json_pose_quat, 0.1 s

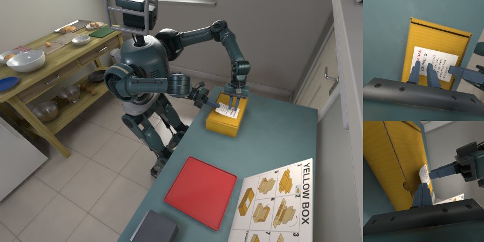R 449 4 92, 95 3 -31, 31 1 95, 0. L 529 12 105, 1 -19 -98, -100 -2 -1, 18. Base. Camera 649 -699 755, -36 58 -73, 89 46 -7
{"right": {"position": [0.449, 0.004, 0.092], "rotation": [0.410, 0.564, 0.578, 0.423], "gripper": 0.000}, "left": {"position": [0.529, 0.012, 0.105], "rotation": [0.063, 0.710, -0.698, 0.069], "gripper": 0.018}, "base": [0.000, 0.000, 0.000]}

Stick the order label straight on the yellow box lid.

{"right": {"position": [0.448, 0.005, 0.092], "rotation": [0.410, 0.564, 0.579, 0.423]}, "left": {"position": [0.528, 0.009, 0.087], "rotation": [0.063, 0.710, -0.698, 0.070]}}
